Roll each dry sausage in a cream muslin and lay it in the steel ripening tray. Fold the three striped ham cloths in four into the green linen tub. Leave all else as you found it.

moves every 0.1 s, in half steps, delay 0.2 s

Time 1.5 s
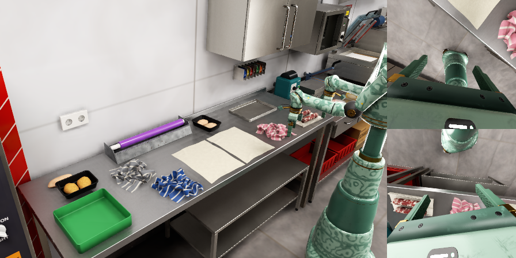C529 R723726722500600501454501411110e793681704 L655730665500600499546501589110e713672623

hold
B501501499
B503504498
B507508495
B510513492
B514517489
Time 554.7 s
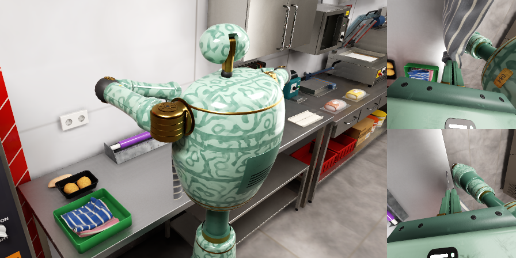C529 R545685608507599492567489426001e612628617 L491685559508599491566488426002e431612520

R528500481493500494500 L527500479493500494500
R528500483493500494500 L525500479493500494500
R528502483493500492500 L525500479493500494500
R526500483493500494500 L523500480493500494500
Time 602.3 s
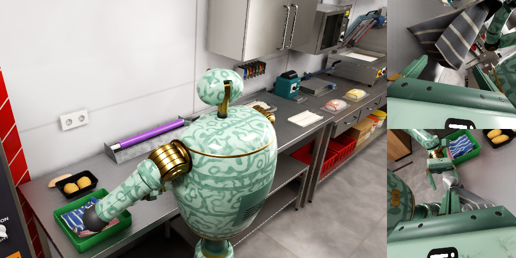C529 R494717574440566455446508584002e579726575 L482747554571528565568451446110e428702454

R495498505506516491500 L493498503
R494498507506516491500 L495500503502500502500
R492498507506518491500 L495498503502502502500
R492500507506518491500e485498503 L493498503504502503500
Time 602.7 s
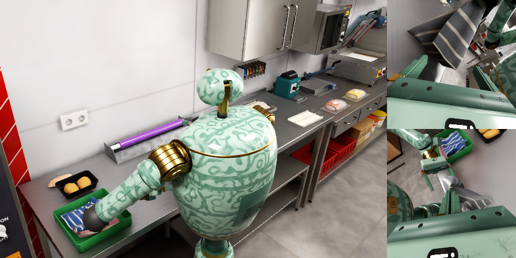C529 R492717575439570464455507589002e578726576 L481747555571528565568453445110e428702454

R492500507506520489500e485498505 L491498502
R492498509508520489500 L494498501504502503500
R492498509508520489500 L493498503504502503500
R492498509506522489500 L493498505504502503500
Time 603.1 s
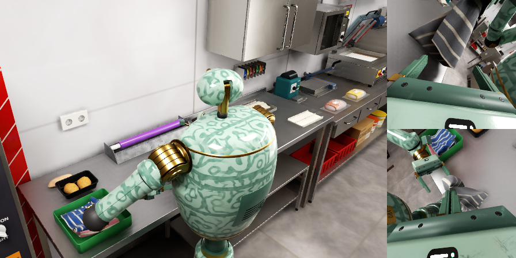C529 R491717577440576475468506595002e575725578 L480746555572528564569455443110e428702454

R492500509507522487500 L491498504504500503500
R492500511509522488500 L491498504503500505500
R490500510506522489500e475490513 L491498504503502505500
R490498508504524491500 L491498504504502503500
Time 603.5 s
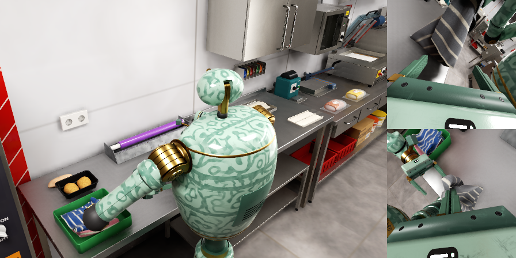C529 R489717579444582489484503599002e572723582 L478746556571527564569458441110e428702455

R490498508504524493500 L493498505504502503500
R490500510501526496500 L493498505504502503500
R490500510498526498500 L491496506505502505500
R490498508499526496500 L491496506
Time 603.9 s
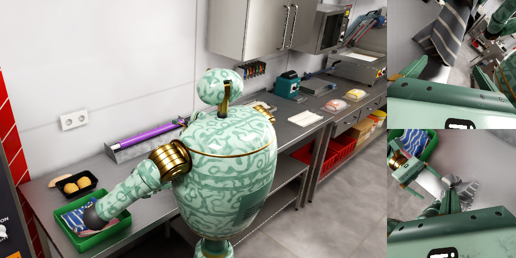C529 R487717581448586501501500600002e567721585 L476746557572528564569461439110e428702455

R490498508501526496500 L491498506504500503500
R490498508501524496500e484484525 L491498506504502503500
R490500508498524498500e488482528 L491498504505502503500
R490500510498524498500e487476532 L491496506505502505500
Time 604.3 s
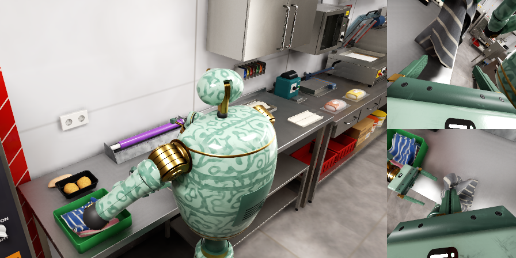C529 R484717583451587509520500598002e563720586 L474745558572528564570465438110e428702456

R490500510498522498500e487474532 L492498507
R490498508499522496500e486468538 L491498506504500503500
R491498506498522498500e486466538 L491498504504500503500
R492498509500520498500e486466536 L491496504504502503500e504506501
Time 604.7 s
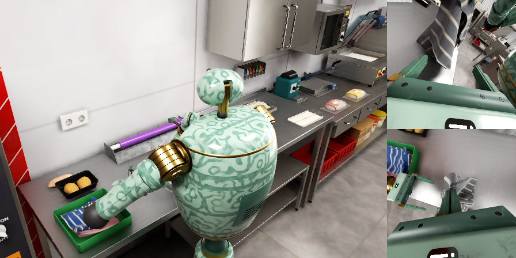C529 R482717585455588517536500593002e560715593 L472745560572528564570468436110e427702457

R492500509498518498500e486472528 L493496505504502503500e506508501
R492500507498518498500e485474521 L495498505e508508502
R494500507498516498500e486476518 L495498505502500502500e504504503
R495498505500514498500e487478516 L493498505502500502500
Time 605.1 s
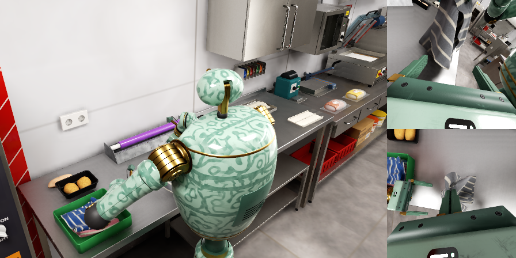C529 R480717586460589522549500587002e557708600 L470744561572527564570471434110e428703458

R497498504 L495498503502500502500
R500500500500504500500
hold
hold
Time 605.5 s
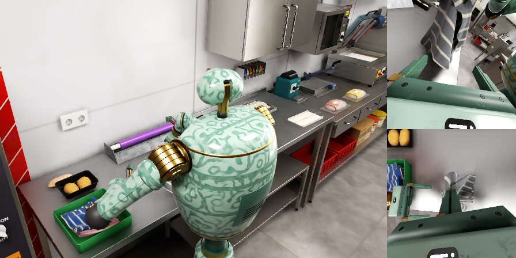C529 R479717587462589525556500583002e555704603 L469744562571528564570473434110e429703458

R500498500
hold
hold
hold
hold
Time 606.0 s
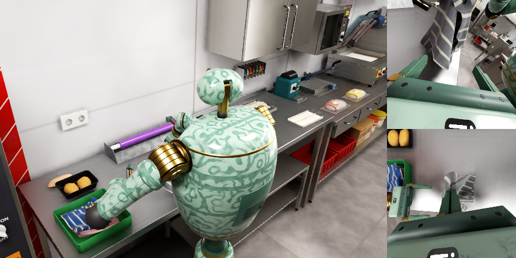C529 R479717587462589526556500583002e555704603 L469744562571528564570473434110e429703458

hold
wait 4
R503500496498494498500 L500500500500502500500
R505500495499488496500 L500500500500504500500
R507498495499486494500 L500502500502506500500
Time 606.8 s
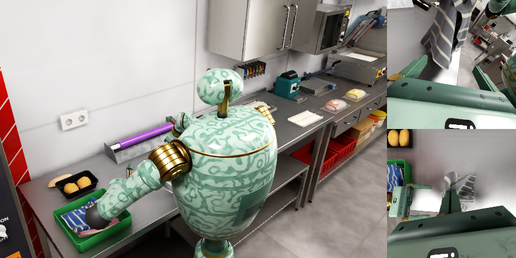C529 R479717587462589525556500583002e555704603 L469744562571528564570473434110e429703458

R509498496497486493500 L500502500502506500497
R509498494497484493500 L500502502500506502500
R508500491497482493500 L500500502500506502500
R508500491498480491500 L500500502500506502500
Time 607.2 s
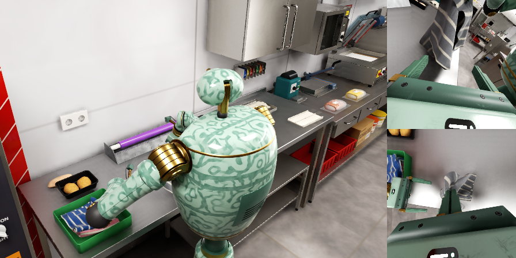C529 R481717586464591520547499588002e555703604 L469745562574528562567474431107e429704460

R510498492498480491500 L500502502500506500497
R512498492498478491500e505486513 L498502502502506500500
R512498490498478491500e506480520 L500502500502506502500
R511500488496478491500e505482517 L500502500500508502500
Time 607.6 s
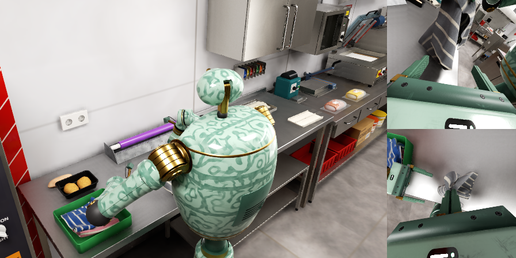C529 R482717585467593514534498594002e556702605 L469745562576528558564474428104e428704462

R511498488496476491500 L500502500500508500497
R512500490496476491500 L500502502502508500500
R512498490498476491500 L500502500502508502500
R513498488498476491500 L502502498500508502500
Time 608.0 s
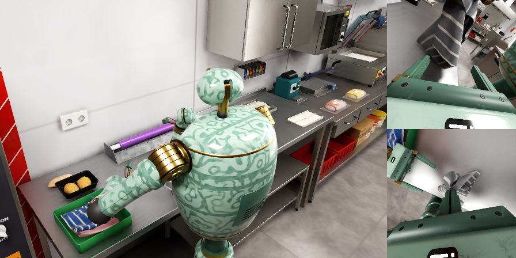C529 R485717582471596506517499598002e557698608 L468746562579528554561475425101e428704464

R511498488498474489500 L502502498500508502500
R511500488500474490500 L502502500502508502500
R511498488502476490500 L502502500502508500496
R513498486502476492500 L502502498500508500500
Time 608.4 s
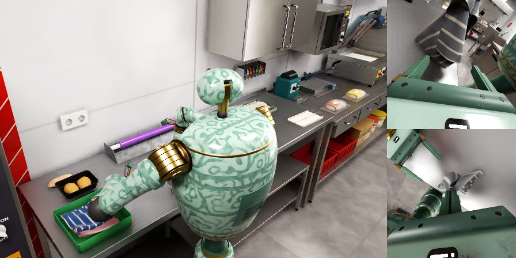C529 R487717580478597500500499600002e556696610 L469746562582529550556476421101e428704467

R513500486502476490500 L504502499500508502500
R513500488502476490500 L504502501502508502500e506508511
R513498488502476490500 L504502501502510500497
R513498488502476492500e492476511 L504502501500508500500
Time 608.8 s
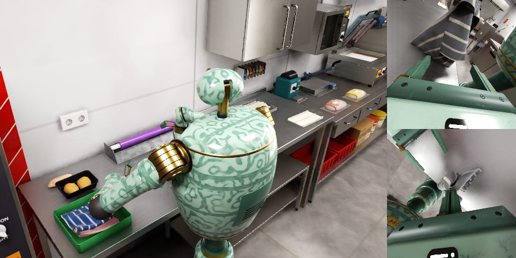C529 R489717578483599499485498599002e555694611 L469747562584530546553477418097e428704470

R513498488504476493500e493470515 L504500501500508502500
R512498490502478492500 L506502501502508502500
R510498490502480492500 L504502501502508502500
R511500488502480492500 L504502501500506500500
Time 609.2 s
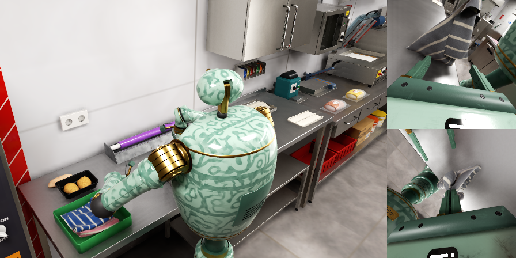C529 R492717576490600499466498594002e553689613 L470747562587530540547478415094e429705473

R509500488502480492500 L504500501500506500497
R508498489502482492500 L504500501500506500500e508506510
R510498492501484494500e491482504 L504500501502506502500e510508510
R510498492503486495500 L504502501502506502500
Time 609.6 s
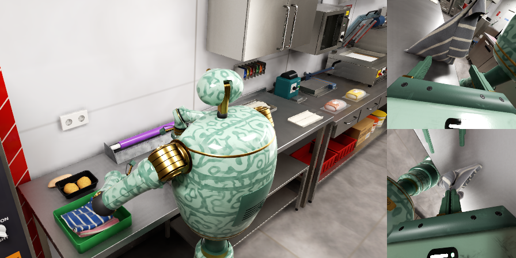C529 R494717573496600499453499588002e551686614 L470748563588530536543478412091e430705475

R508500491501486494500 L506502501
L502500500500502500500
hold
hold
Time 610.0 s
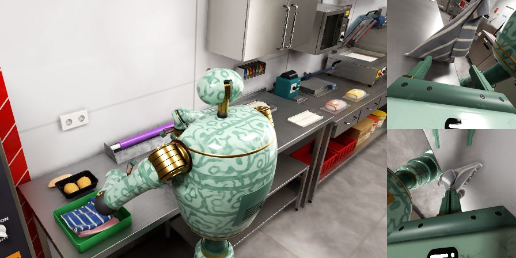C529 R495717572500600500445500584002e549683615 L471748563589531533540479411091e431706477

hold
hold
hold
hold
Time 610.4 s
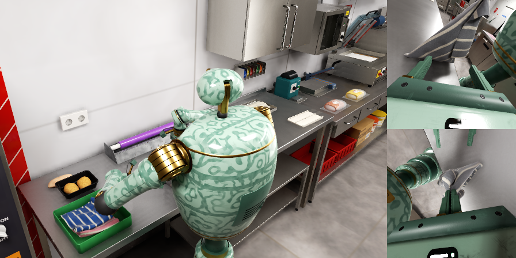C529 R495717572501600500444501583002e549683614 L471748563589531533540479411091e431706478

hold
hold
hold
hold
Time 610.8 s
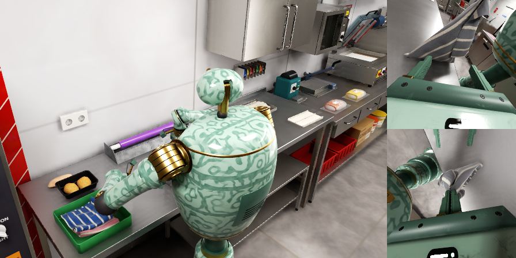C529 R495717572501600500444501583002e549683614 L471748563589531533540479411091e431706478

hold
hold
hold
hold
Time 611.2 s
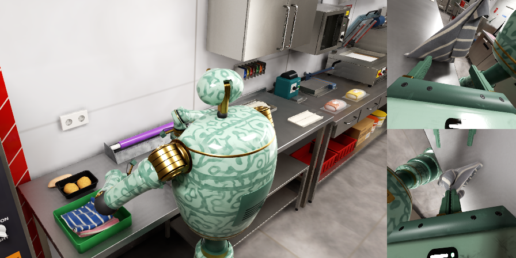C529 R495717572501600500444501583002e549683614 L471748563589531533540479411091e431706478

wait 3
L508500502502506500495
L511502504504514499489
L515504507504518499500e517510536
L517504508504518499493e521512537
L519504506504520499500e524512540
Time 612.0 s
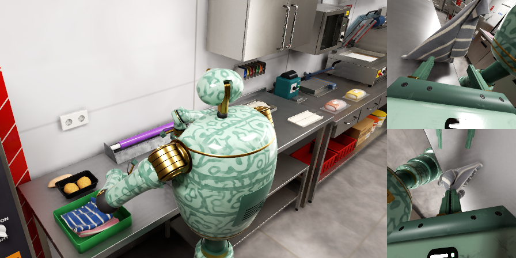C529 R495717572501600500444501583002e549683614 L472749563591530529536480409080e432706480

L519504506504520499494e526508542
L521504506504520499500e527506547
L523506507506520499497e527502545
L525506507506518499500e526502540
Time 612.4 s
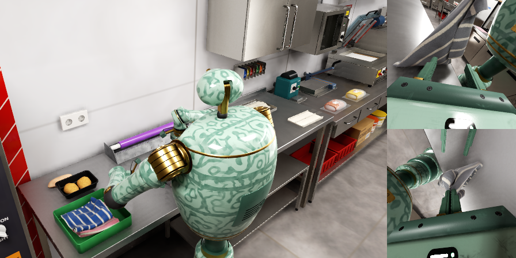C529 R495717572501600500444501583002e548683615 L475750565594528517523483404067e437708489

L525506505504514501500e524504534
L528506504502510500500e522506523
L530506502502508498500e517506516
L533508501502506498500
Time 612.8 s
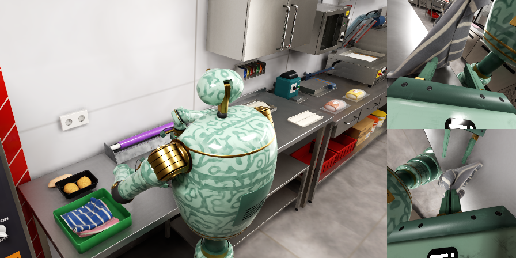C529 R495717572501600500444501583002e549683614 L480751566596527506510487401064e442709497

L533506499502506500500
L535506497502506500500
L534506495502506498500
L532506494502504498500
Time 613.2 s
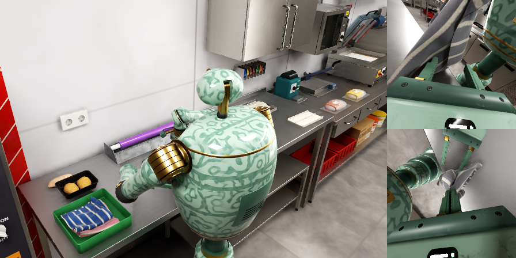C529 R495717572501600500444501583002e549683615 L488753567596527501504488401064e445711499

L529504496502504500500
L519504496
hold
hold
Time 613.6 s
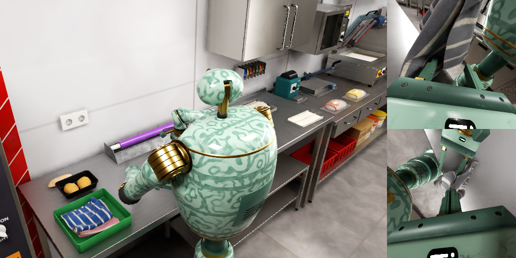C529 R495717572501600500444501583002e549683615 L494754566596526498501490401064e448712500

hold
L500498500
hold
hold
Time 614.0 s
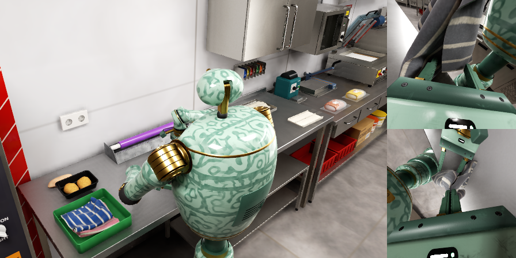C529 R495717572501600500444501583002e549683615 L494754566596526498501490401064e448713500

hold
hold
hold
hold
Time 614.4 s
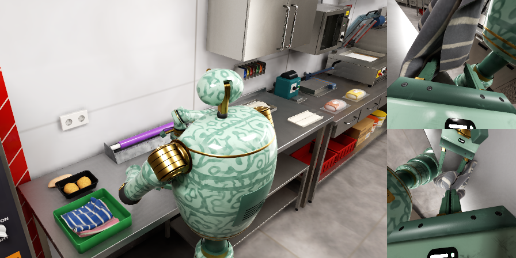C529 R495717572501600500444501583002e549683615 L494754566596526498501490401064e448713500

hold
hold
hold
hold
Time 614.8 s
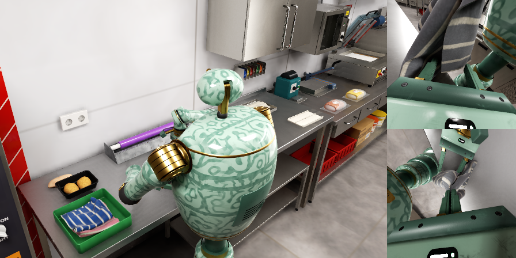C529 R495717572501600500444501583002e549683615 L494754566596526498501490401064e448713500

hold
hold
hold
hold
hold
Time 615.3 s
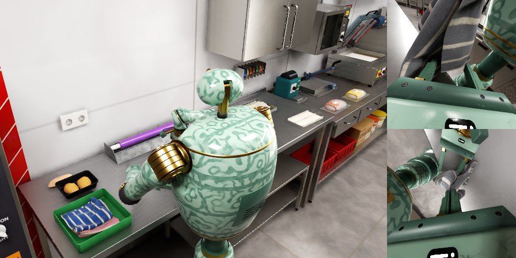C529 R495717572501600500444501583002e549683615 L494754566596526498501490401064e448713500

hold
hold
hold
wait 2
L500500500500500500486
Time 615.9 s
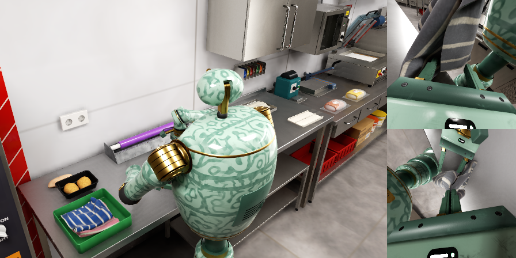C529 R495717572501600500444501583002e549683615 L494754566596526498501490401064e448713500

hold
hold
hold
L500500498500500500488
hold
